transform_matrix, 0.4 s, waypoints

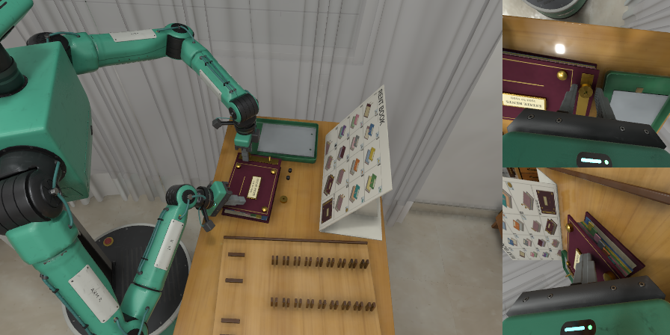R 524 -110 64, 81 12 -57, -56 -8 -82, 0. L 586 69 75, 1 0 -100, 45 89 0, 33. Base. Camera 436 -737 1014, 12 61 -78, 97 -23 -3
right matrix: 0.148 -0.563 0.813 0.524 -0.989 -0.084 0.121 -0.110 0.000 -0.822 -0.569 0.064; gripper: 0.000
left matrix: -0.892 0.451 0.012 0.586 0.451 0.892 -0.005 0.069 -0.013 0.001 -1.000 0.075; gripper: 0.033
base: 0.000 0.000 0.000

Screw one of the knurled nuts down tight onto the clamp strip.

right matrix: 0.148 -0.568 0.809 0.524 -0.989 -0.087 0.120 -0.110 0.003 -0.818 -0.575 0.061
left matrix: -0.879 -0.476 0.016 0.585 -0.476 0.879 0.002 0.069 -0.015 -0.006 -1.000 0.073
